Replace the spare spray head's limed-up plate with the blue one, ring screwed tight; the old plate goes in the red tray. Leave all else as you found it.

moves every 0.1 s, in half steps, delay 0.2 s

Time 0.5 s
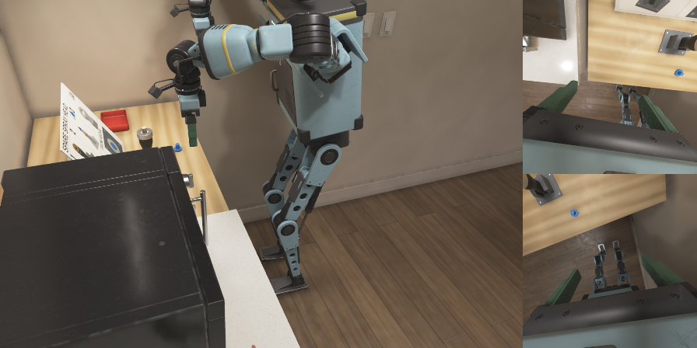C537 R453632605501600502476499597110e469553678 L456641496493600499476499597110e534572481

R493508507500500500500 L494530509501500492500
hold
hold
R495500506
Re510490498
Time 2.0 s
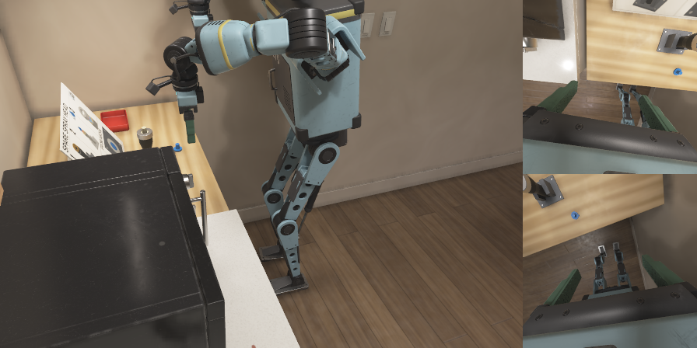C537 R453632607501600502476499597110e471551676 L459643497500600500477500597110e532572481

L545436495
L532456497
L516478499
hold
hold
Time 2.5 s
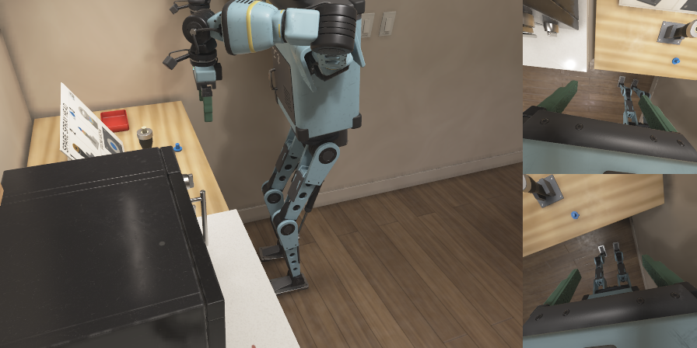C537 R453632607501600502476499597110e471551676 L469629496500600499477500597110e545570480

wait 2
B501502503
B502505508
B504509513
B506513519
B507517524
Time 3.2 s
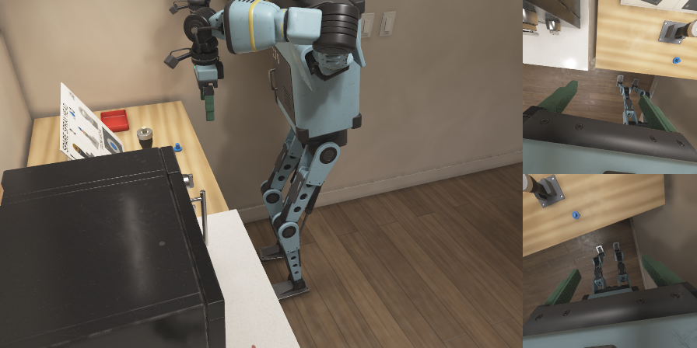C537 R453632604501600501474499597110e470551672 L471629493500600499475501597110e547570478

B508521529
B510524534
B511527538
B512530542
B513532546
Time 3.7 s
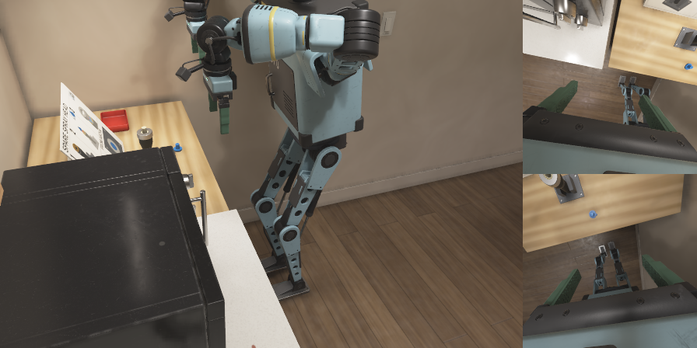C537 R453632583501600502464499593110e462551651 L482629474500600499465501594110e561570466

B514534549
L502500499 B514536551
B514538553
B514539554
B515539555
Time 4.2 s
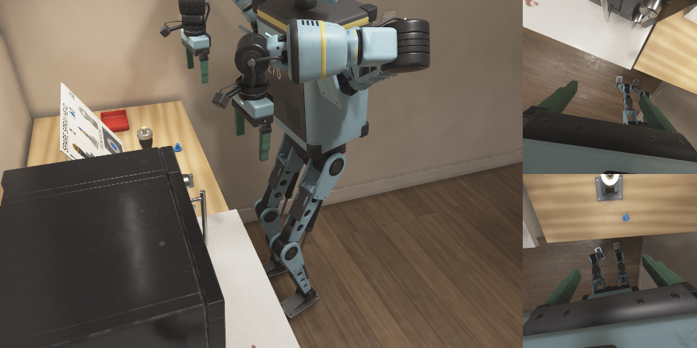C537 R457632547501600502448499585110e454551614 L506629446500600499449500586110e586570452

B515539555
B515539556
B515538554
B515538553
B514536551
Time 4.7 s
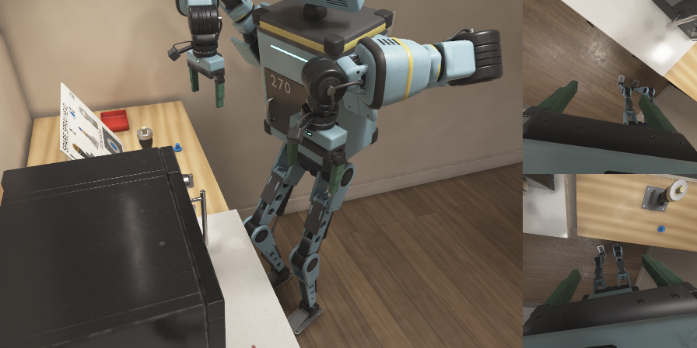C537 R471632507500600502431499573110e454551573 L540629418500600500432500573110e617570441

B513534548
B512532545
L500498503500500500500 B512529542
B511526538
L498500501 B510523533
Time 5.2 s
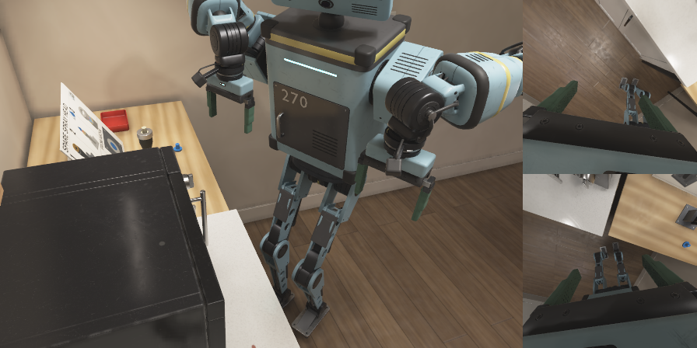C537 R490632476500600502419499559110e461551538 L574629401500600500420500559110e644570437

B508520528
B507517524
B505513519
B504509513
B502505507
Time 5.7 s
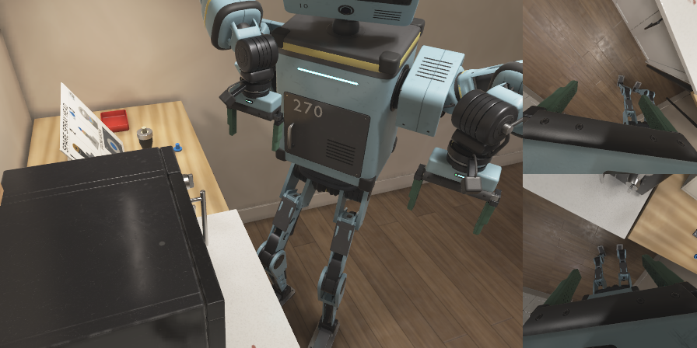C537 R505632457500600502413499549110e467551519 L597629393500600500413500550110e660570437

hold
hold
R483504517500530500463e474508516
R464510532498560501500e448522527
R449514543500582503500e426536537
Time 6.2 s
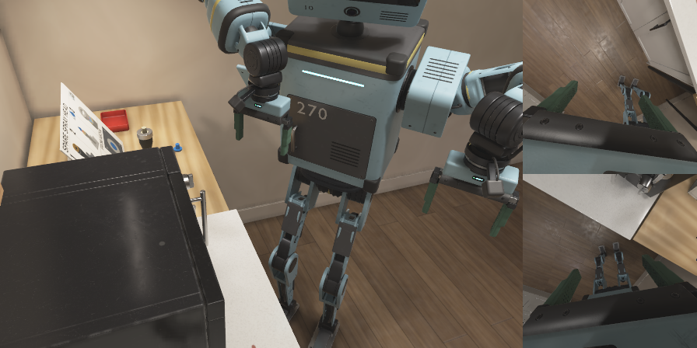C537 R506632456500600502413499550110e466552518 L599629393500600500413500549110e662570437

R444514549500594503500e420544543
R441518551500600500500e425546550
R442516550498600501500e436538559
R443520552501600502500e441544556
R443514552500600503500e447544561
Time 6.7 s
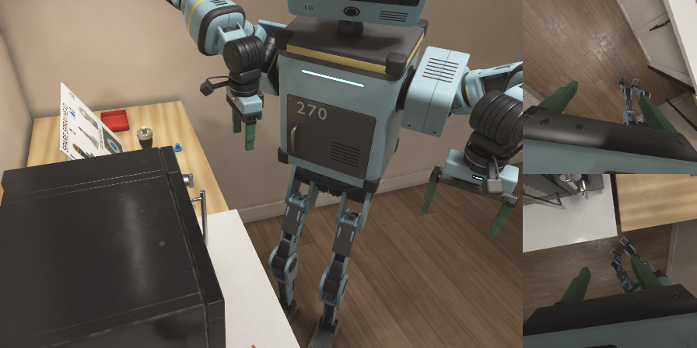C537 R492636469500600501478499597073e447562530 L599629393500600500413500549110e662570437

R441516551500600503500e453544565
R441516551501600502500e458546569
R443516552500600500500e460554569
R443516552498600501500e464556571
R443516552500600503500e470560572
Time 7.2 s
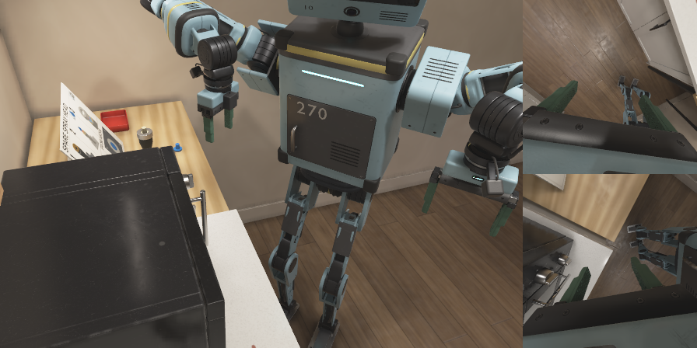C537 R476641483500600502565499576073e434576548 L599629393500600500413500549110e662570437

R443514552501598502500e480560573
R443516552501598502500e483566570
R442516550500600503500e492560572
R443520552501600502500
R442516550500600500500
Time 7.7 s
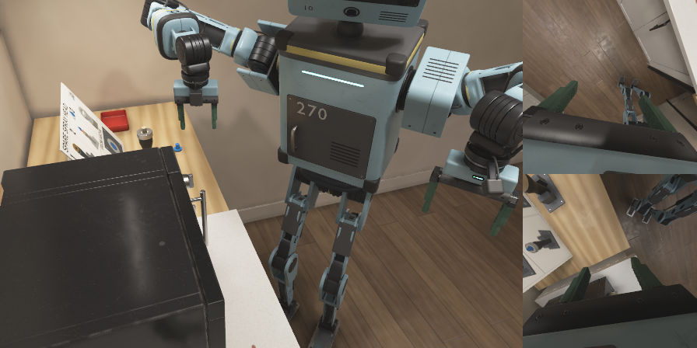C537 R461645497500600501600500492073e429593569 L599629393500600499413500549110e662569438

R442516550500598500500
R442516553501598502500
R442516553501600502500
R443516552501600502500
R442516550501598502500
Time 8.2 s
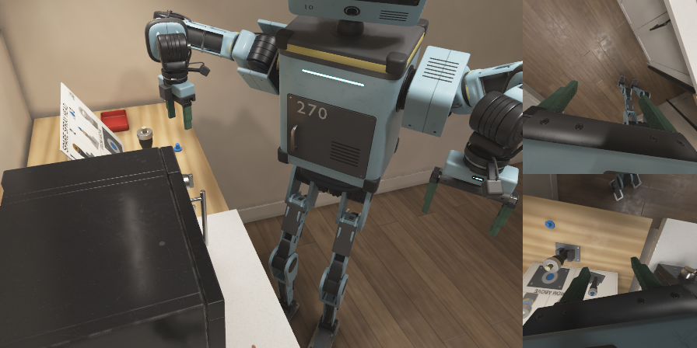C537 R445649511500600501553501415073e431610587 L599629393500600500413500549110e662569438

R442516550500600500500
R443516552498600501500
R443516552501598502500
R443516552501598502500
R442516550500600500500e525510536 Le501500502
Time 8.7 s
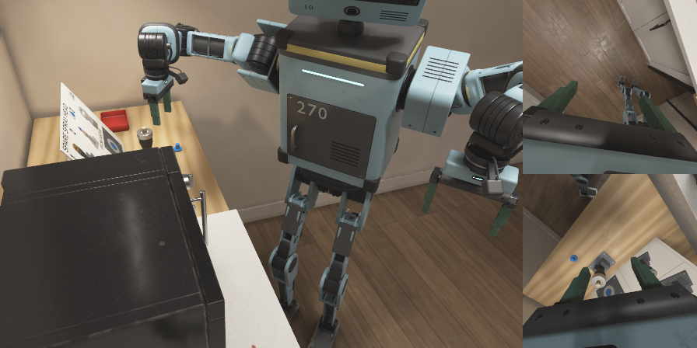C537 R430654525500600500463500407073e438622599 L599629393500600500413500549110e662569438

R443516552500600500500e525496532
R443516552501596502500e521498527
R449522545501588502500
R459532539500574500500
R474534523500544500500
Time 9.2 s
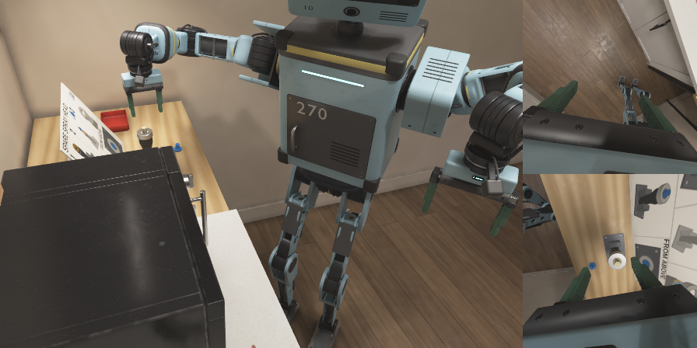C537 R414658539500600500404500474073e445624608 L599629393500600500413500549110e662569438

R491534509500516500500
R497530500
R499526498
R500516500500500500500
hold
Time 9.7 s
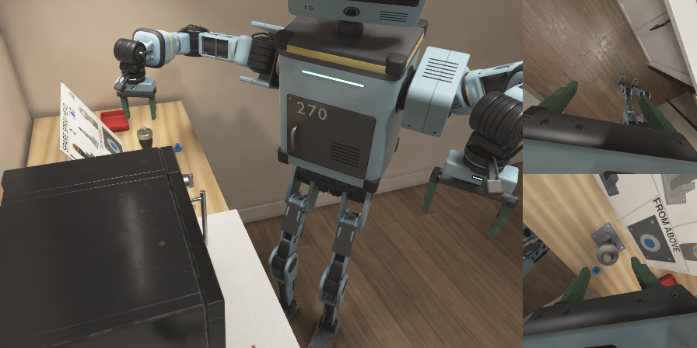C537 R409667543500600500400500501073e447624610 L599629393500600500413500549110e662569438

hold
hold
hold
R500498497
hold
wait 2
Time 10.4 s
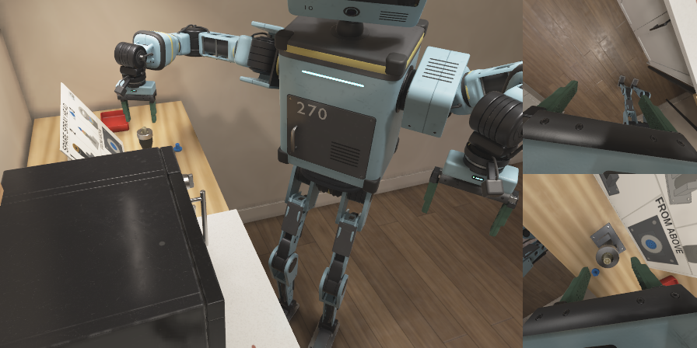C537 R410668543500600500400500502073e447624610 L599629393500600500413500549110e662569438

R503516498e501506502
R508534497501502502493e504510502 Le502502499
R506540498501508502500
R504544499500512500500
R500534497498516501500
R500532500500516500500
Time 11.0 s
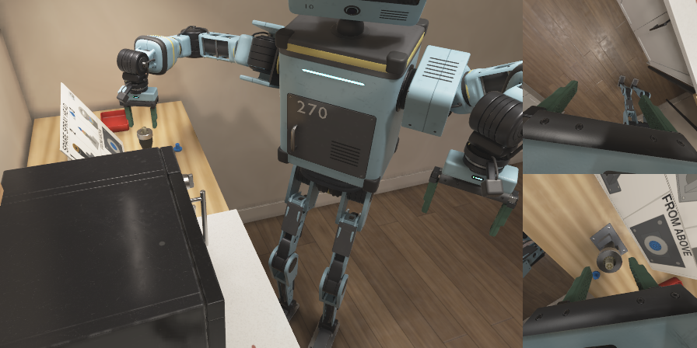C537 R411675542500600501400500505066e447625610 L599630393500600500413500549110e662570437

R500518500500510500500
R500506500
hold
R500500500500500500470
hold
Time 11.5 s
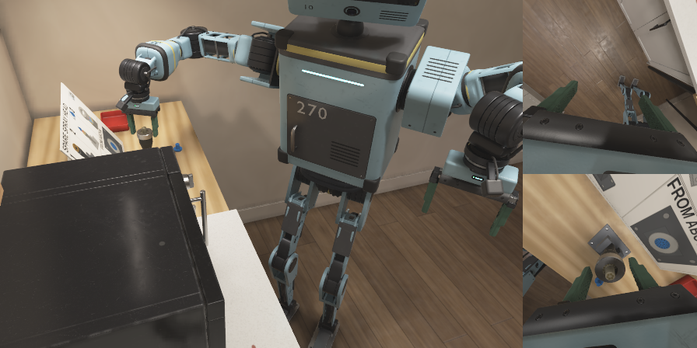C537 R411681542500600500401500514066e447625610 L599629393500600500413500549110e662570437

hold
hold
hold
hold
R500500500500454500500e502500503
R500500500500408500500
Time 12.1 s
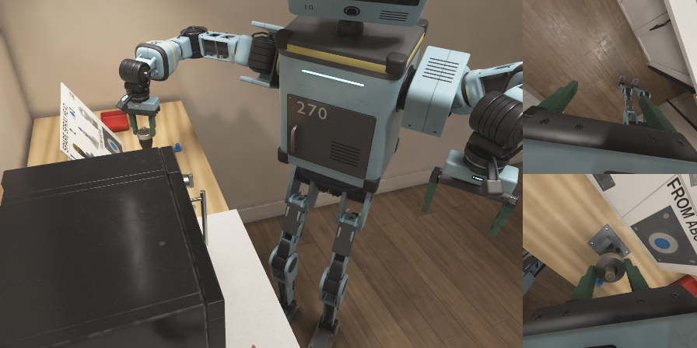C537 R411681542500600500401500514050e447625610 L599629393500600500413500549110e662570437

R500500500500390500500e500500500
R500500500500390500500
R498500501500390500500e500498500
R497500500500390500500
R497500500500390500500e499500498
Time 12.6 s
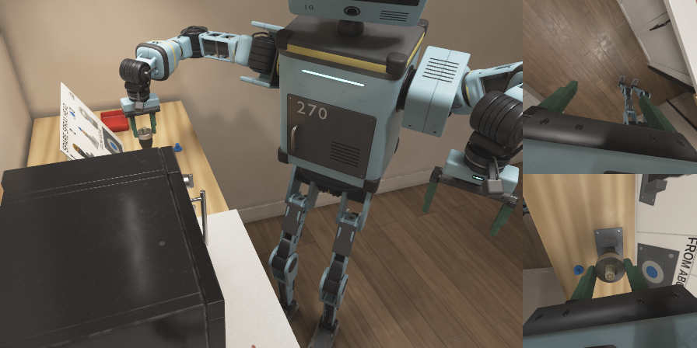C537 R411681542500600500423500436050e447624611 L599629393500600500413500549110e662570437

R497500500500390500500
R497500500500390500500
R496500498501388502500e498500497
R496500498501390502500
R498500497501390502500
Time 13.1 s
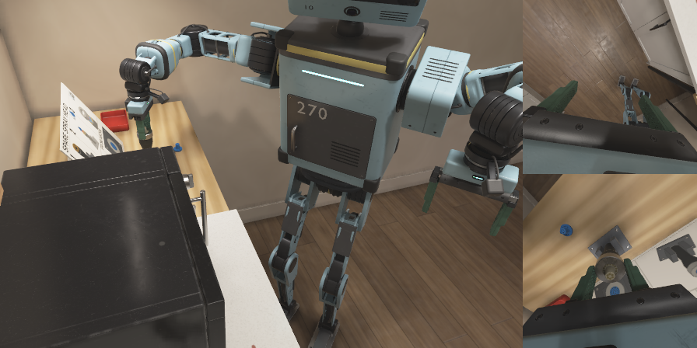C537 R411680542500600500516500401050e447624611 L599629393500600500413500549110e662570437

R498500497501390502500e498494501
R498500497500390500500
R497500495500388500500e497496500
R498500494500388503500
R498500494498390501500e501498502
